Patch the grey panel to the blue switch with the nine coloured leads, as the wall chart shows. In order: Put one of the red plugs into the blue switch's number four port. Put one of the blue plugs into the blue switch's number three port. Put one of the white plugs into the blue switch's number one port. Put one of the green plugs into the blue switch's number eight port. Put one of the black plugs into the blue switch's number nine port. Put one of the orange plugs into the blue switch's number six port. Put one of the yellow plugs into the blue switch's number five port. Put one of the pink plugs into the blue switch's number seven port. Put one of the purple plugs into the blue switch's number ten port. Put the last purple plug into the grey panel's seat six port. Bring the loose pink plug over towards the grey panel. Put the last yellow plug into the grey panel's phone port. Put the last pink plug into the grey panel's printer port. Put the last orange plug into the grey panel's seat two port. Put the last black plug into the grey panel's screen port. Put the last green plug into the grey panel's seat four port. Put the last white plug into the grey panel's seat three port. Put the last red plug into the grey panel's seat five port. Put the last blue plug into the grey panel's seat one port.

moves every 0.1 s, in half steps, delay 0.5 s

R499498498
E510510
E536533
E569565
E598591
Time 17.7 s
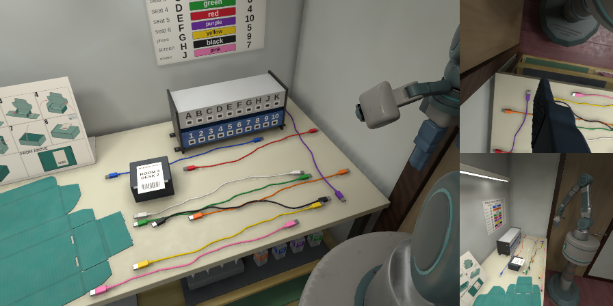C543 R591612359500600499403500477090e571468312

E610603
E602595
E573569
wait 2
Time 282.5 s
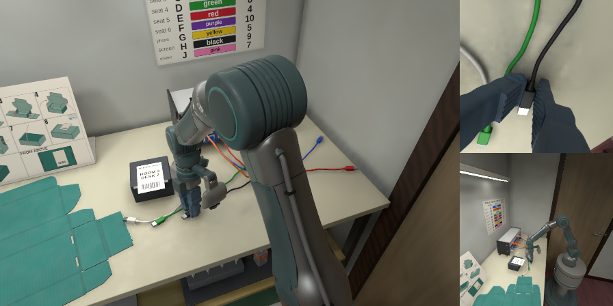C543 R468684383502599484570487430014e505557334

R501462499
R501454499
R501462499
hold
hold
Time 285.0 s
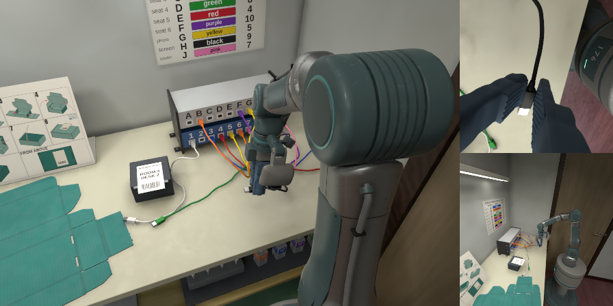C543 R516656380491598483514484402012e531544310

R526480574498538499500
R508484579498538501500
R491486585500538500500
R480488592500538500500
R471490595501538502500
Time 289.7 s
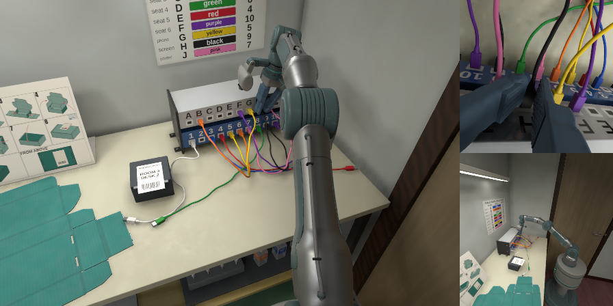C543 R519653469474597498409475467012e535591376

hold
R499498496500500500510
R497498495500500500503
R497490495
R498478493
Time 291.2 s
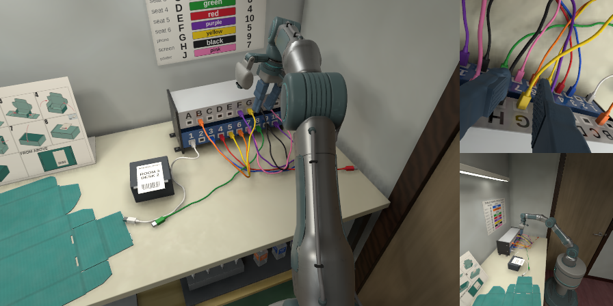C543 R516644457475597496416476451043e534578367

R443502433501462499500
R444502432502464499500
R444500432502464499500
R446500432502462499500
R446502433502462499500
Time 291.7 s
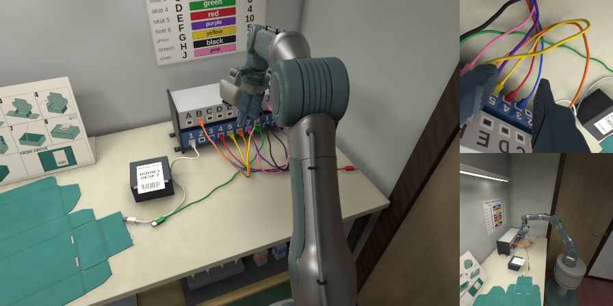C543 R502644439480597490438479425046e527565354

R444502432502464499500
R444502432502464499500
R445502434502462501500
R447502433500462502500
R446500434500462502500
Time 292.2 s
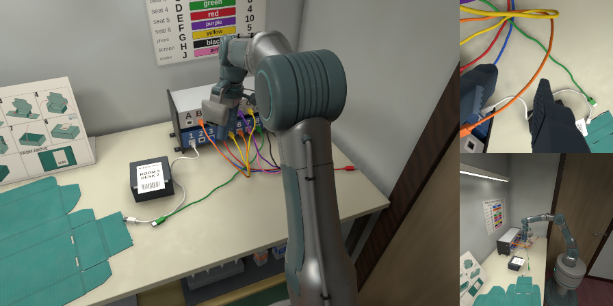C543 R488645421485598486467482407046e521558343

R445502434502464500500
R446504435502464500500
R448508435502462502500
R451514437502462502500
R453520439501464502500
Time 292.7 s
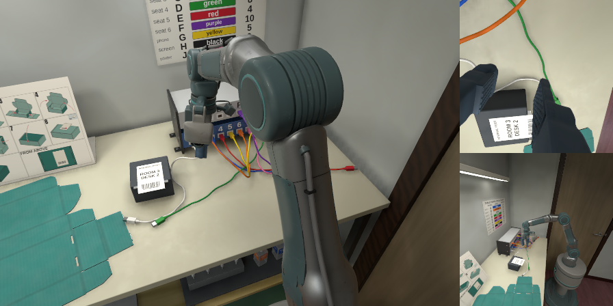C543 R473647404491598483501483401046e516554333

R454528441501464503500
R457534445501464503500
R462540449501464503500
R471536458501470503500
R481528471501480503500
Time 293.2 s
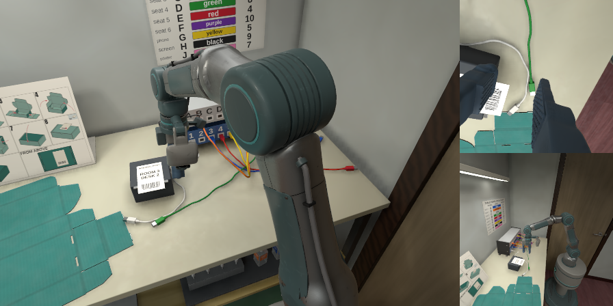C543 R459650387496599484534486407046e511551325

R490514483502488501500
R496504492
hold
hold
hold
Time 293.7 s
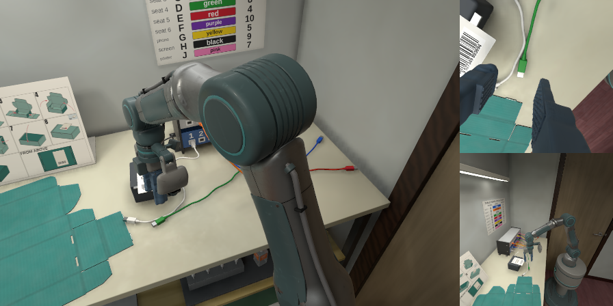C543 R448659374500599484561487422046e505552322

hold
R504496501
R506498499
R506498499
hold
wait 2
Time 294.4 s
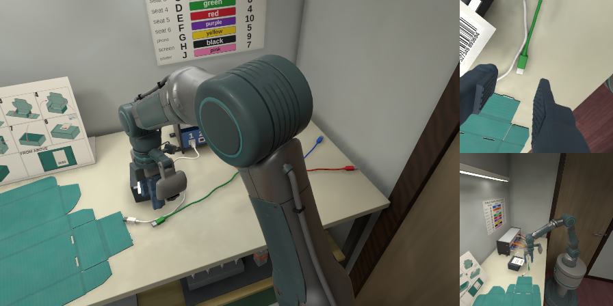C543 R447661373500599485564488424046e504552322

R503512500500500503488
R504528501502500504500
R507542501503500503500
R507548501505502504500
R507550501505502504500
R507544501505500504500
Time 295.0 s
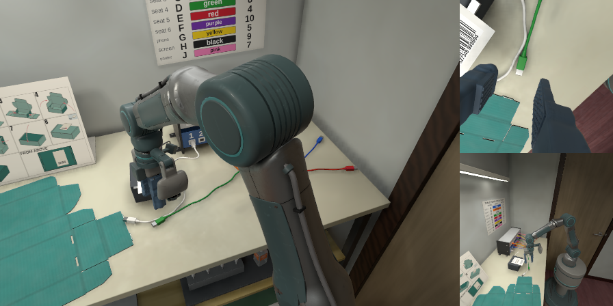C543 R448661373500599485564488424046e504552322

R506540499503500503500
R506536499503500503500
R504530501
R503524500
R501520498
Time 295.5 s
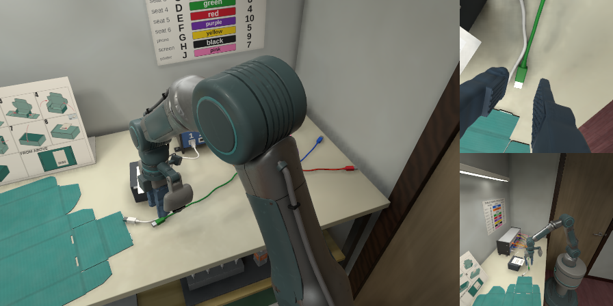C543 R449672374497599487563492423034e503553324

R503514497
R503506500
R503500500
hold
R503500500500500500490
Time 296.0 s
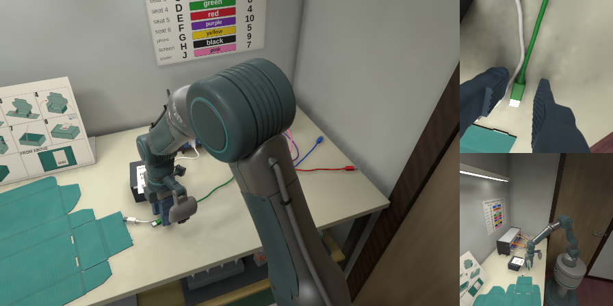C543 R450681374495599489564495423034e500556327

hold
hold
hold
R503500500500500500490
hold
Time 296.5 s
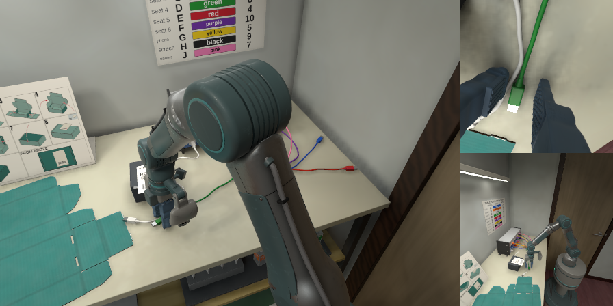C543 R450684374495599489564495423034e500556328

hold
hold
R503502500502500501493
R501504498502500501493
R501496498500500500494
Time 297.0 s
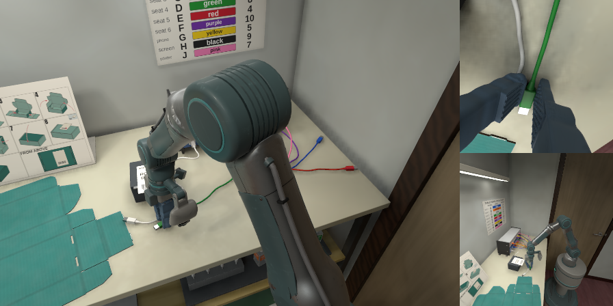C543 R450684374495599489564494423014e499556328

R501478498
R501462498
R504454498
R504464498
hold
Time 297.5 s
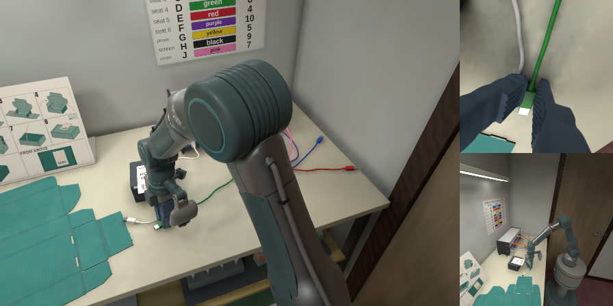C543 R450684374495599490564495423012e500556328

hold
hold
hold
R504478495500502500500
R511456493500504500500
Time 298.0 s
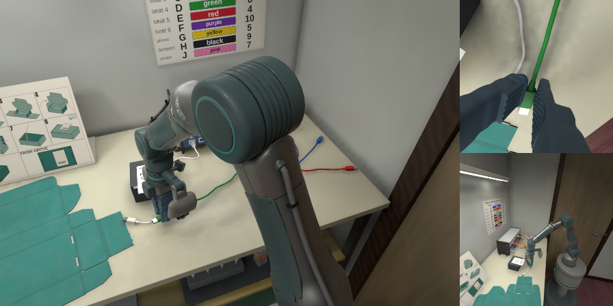C543 R450676374495599489564495423012e503554325

R523432500500514500500
R535420510499526502500
R541422523497534500500
R544436531498536499500
R543450538499538497500
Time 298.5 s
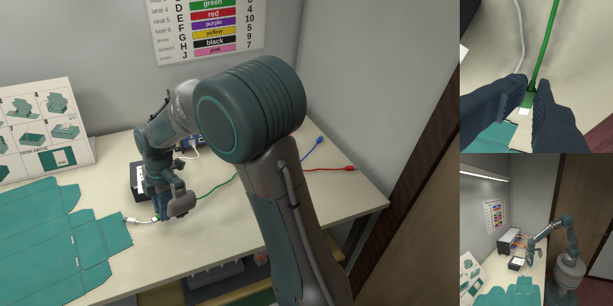C543 R450674374495599489563494422012e503553324

R541458539498538499500
R540464539498538499500
R539466543498538499500
R538470548498538500500
R535474550498538500500
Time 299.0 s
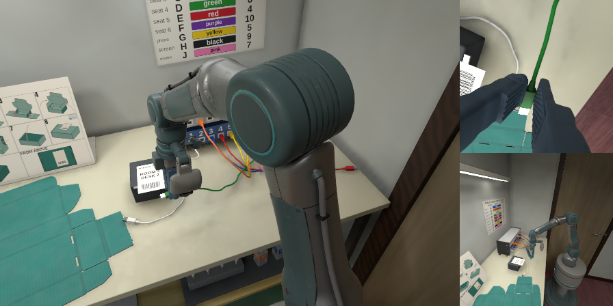C543 R459656379492599490540494409012e513548317

R532480551500538500500
R531482552500538498500
R529486556500538500500
R526490561498538500500
R525492562498538500500
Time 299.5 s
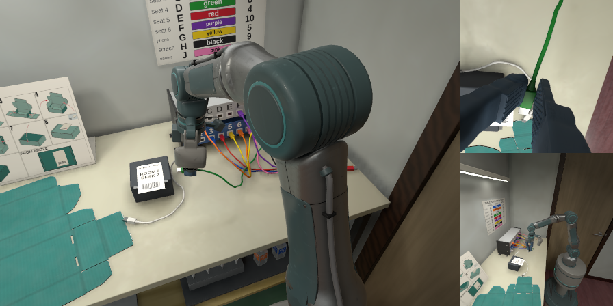C543 R469647391489599491506491401012e518548319

R526494563500538500500
R525494563500538500500
R524494564500538500500
R523496565500538500500
R523496563501538502500
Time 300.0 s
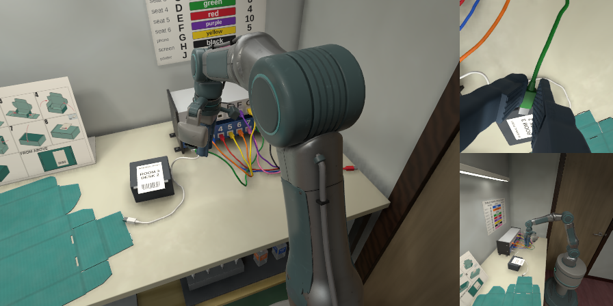C543 R476644406487599493471490405012e519550326

R523500562500538503500
R520504561500538503500
R518510561500538500500
R515514559500538500500
R513522555502538501500
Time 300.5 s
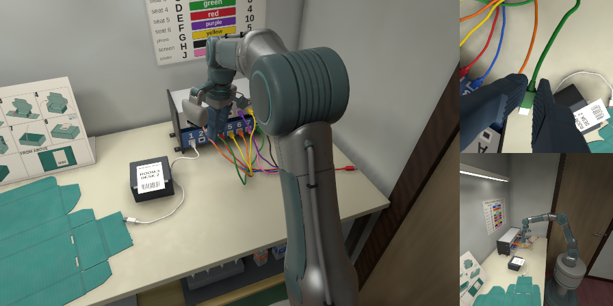C543 R482643424485599497440488421012e519555337

R511526553501536503500
R506526542502530501500
R501522534502522501500
R497514527502512501500
R496510522502506501500
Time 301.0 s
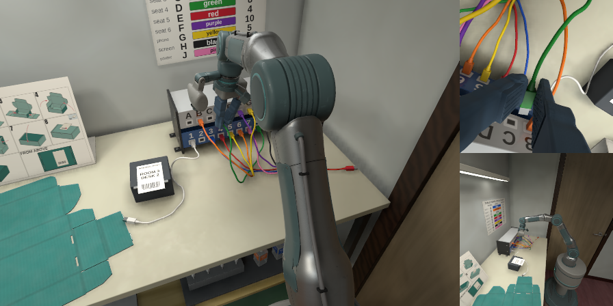C543 R487646441484599502416487447012e520562348

R496504511
hold
R501496498
hold
hold
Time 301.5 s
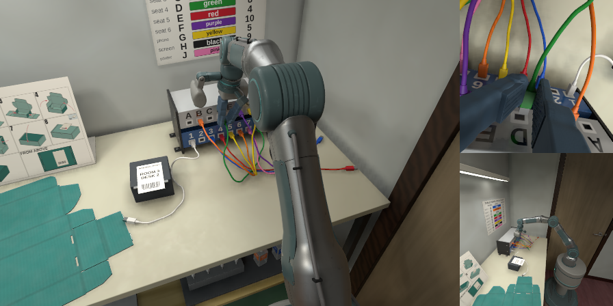C543 R488652451483598505407486466012e519569356

R499498502499500502500
R499500504501500504500
R498500506
R498498506
R496498505
R496498505
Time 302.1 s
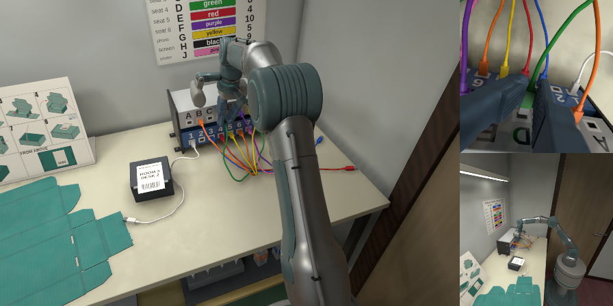C543 R487653452483598506407486466012e519570357

R499498504
hold
R499498502
hold
hold
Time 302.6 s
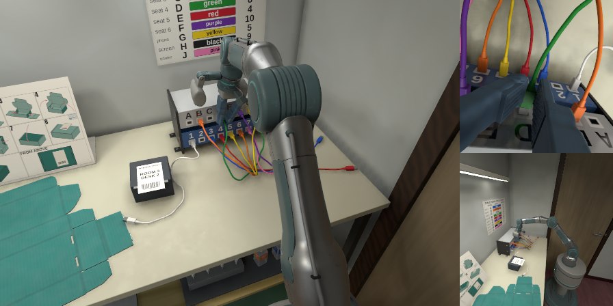C543 R487653454481598506407484466012e519571359

R497498509
R494498517502500501500
R492498523
R492500525506502502500
R492500523
hold
R496500511504500501500
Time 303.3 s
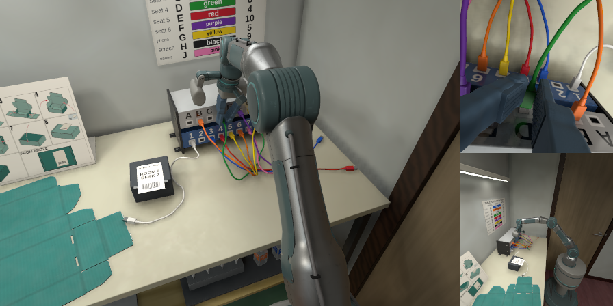C543 R486653455481598506407484466012e519572360

R498498506502500501500
R502498501
R503498497
R503498497500500500500
R501498496
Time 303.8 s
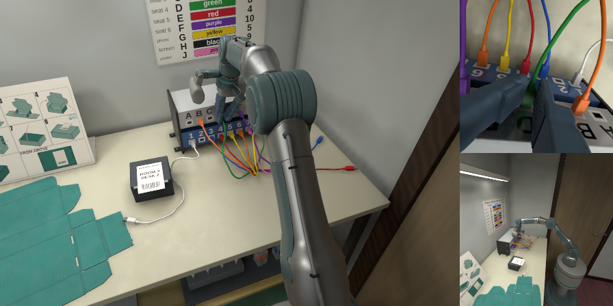C543 R486653457481598506407484467012e518575362

hold
hold
R501498496500500500510
R501498496500500500503
R501490496
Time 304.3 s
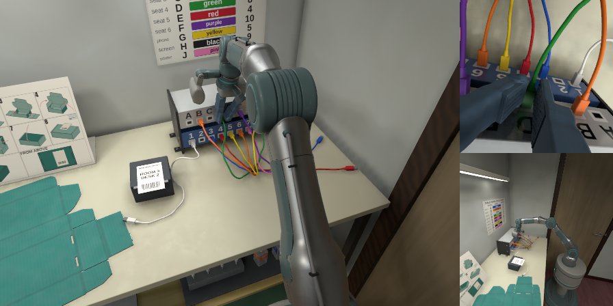C543 R486653457481598506407484466012e518574361

R500476494
R498464482500496500500
R496456463501490498500
R484462442501480498523
R468476420501472498500
R452490408501466498500
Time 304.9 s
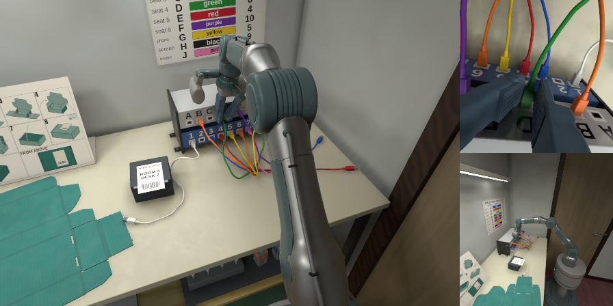C543 R486652456481598506407484467015e518573361

R444496405502464496500
R439500406500464496500
R435502407499464497500
R433504410500462497500
R434504412501462499500
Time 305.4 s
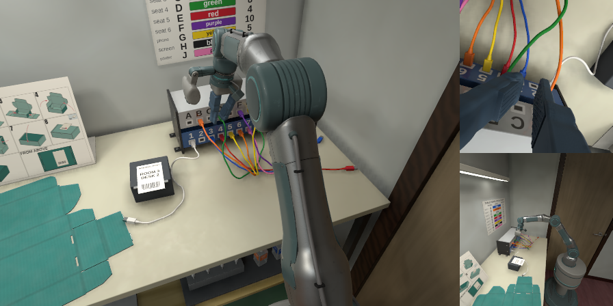C543 R481644442481598504414485452025e518565352

R434504411501464499500
R434504412502464499500
R435504411502464499500
R435504411500464500500
R437508412500464500500
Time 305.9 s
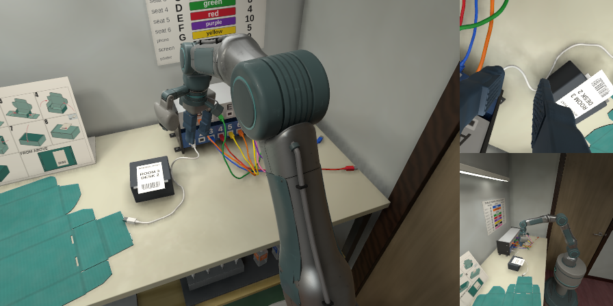C543 R466645421484599500432489428038e513556337

R437516414502462499500
R442526419502462499500
R446536424502464499500
R452550431502464500500
R458560437502464500500
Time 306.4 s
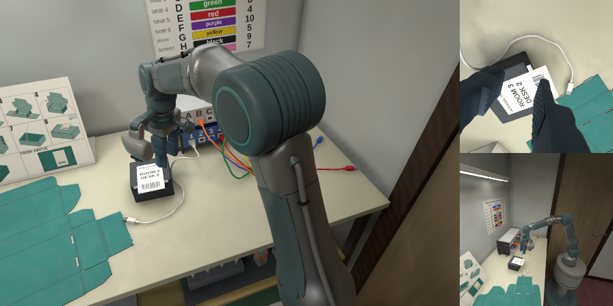C543 R446647395487599496463492408038e508552326

R468558450500470500500
R480542466500480502500
R491524482500488502500
R499508492
hold
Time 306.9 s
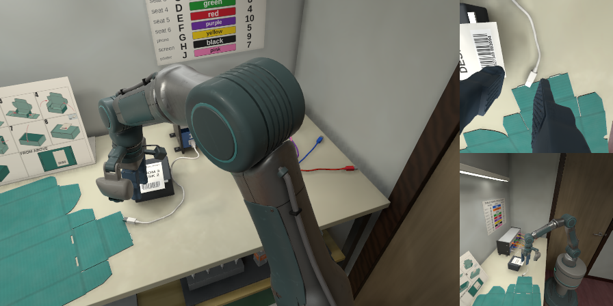C543 R433656377490599495493494400038e502552320

hold
R502504502500506500482
R500514504500512500500
R499526508500520500500
R499534512498526502500
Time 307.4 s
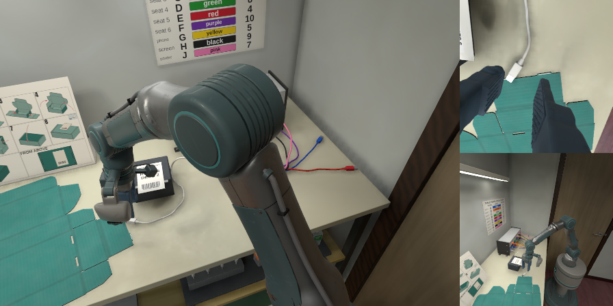C543 R427666369491599494510495401038e497554320

R500540514498528502500
R498540512500528502500
R499536508500524500500
R499532506500516500500
R501526504500508500500
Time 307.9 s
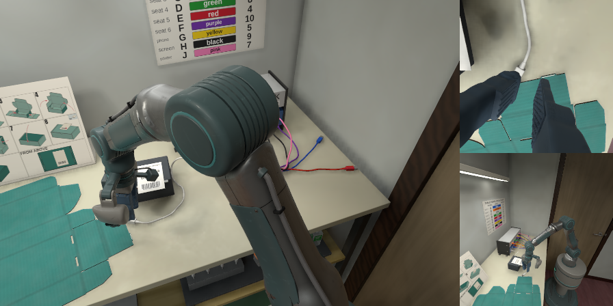C543 R427670370490599494499494400020e495555322

R502522500500504502500
R502516502
R502510501500500500500
R503506503
R502504501
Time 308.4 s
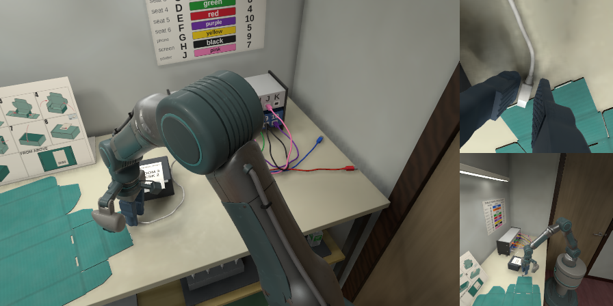C543 R426681373489599496479493402020e491559326

hold
R502502501498500500493
hold
hold
hold
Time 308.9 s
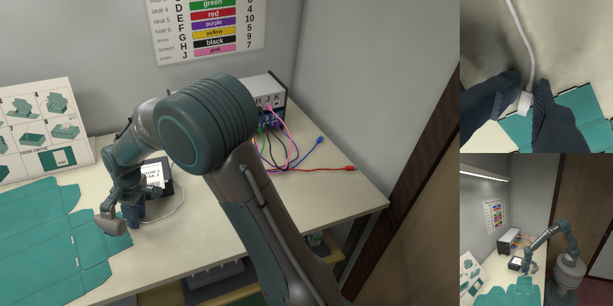C543 R426684374489599497478494403020e490560327

R502502501500498502493
R502502501500498502493
R502502501500500500493
hold
R502494501
R502478501
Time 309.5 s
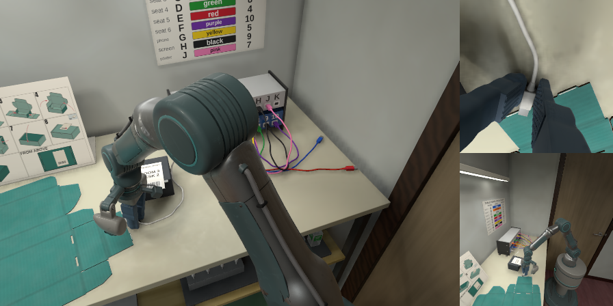C543 R426684374489599495477493403014e490561328

R502460501
R504452499
R504462499
hold
hold
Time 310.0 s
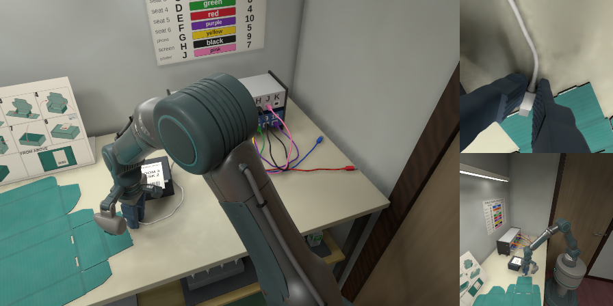C543 R426684374488599495477493403012e490561328

R501498498
R501496498
hold
R501494498
R505480495
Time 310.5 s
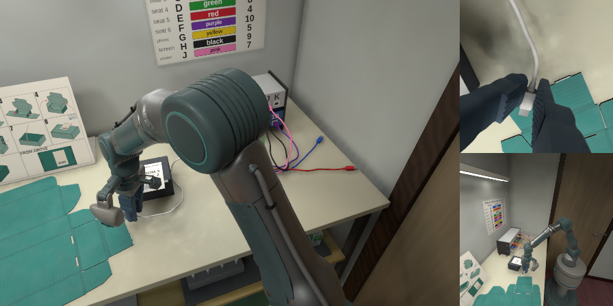C543 R426676374488599495478493403012e493558325

R511460487
R530436479502506500500
R549424474502510500500
R576432481500518500500
R594450495500524500500
R602460518500528500500
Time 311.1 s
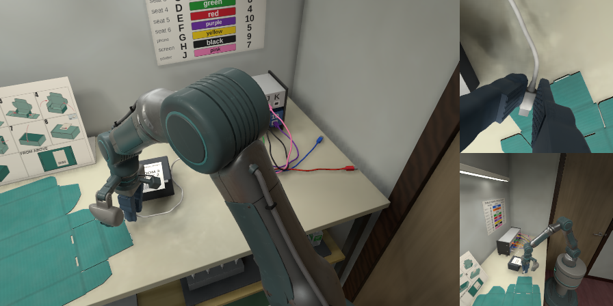C543 R426675374488599495478493403012e493557325

R599460536501530497500
R595460553501528497500
R589462563503528496500
R585462569503528496500
R579462576503528498500
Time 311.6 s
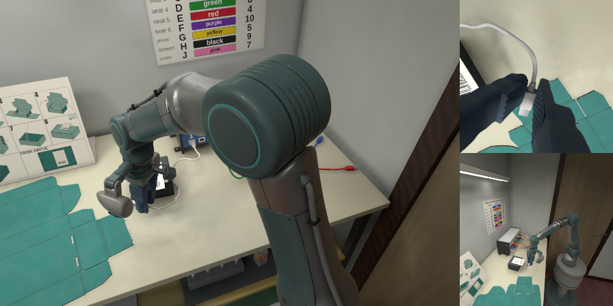C543 R441659370487599498466494406012e509548313

R572468584502530499500
R560474593502530499500
R545480602503530497500
R533486608503530497500
R521492611503530497500
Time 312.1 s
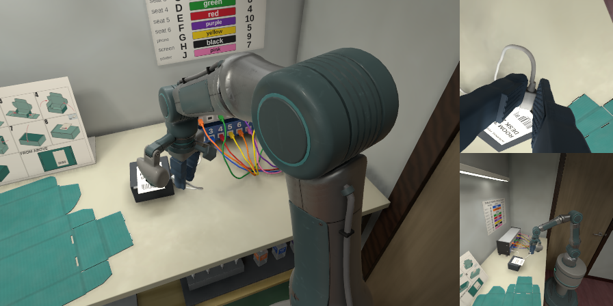C543 R465649383488599502443495418012e520545310

R514498612503528497500
R507508609504526498500
R505516606503528499500
R501526593503526499500
R501534577503522499500
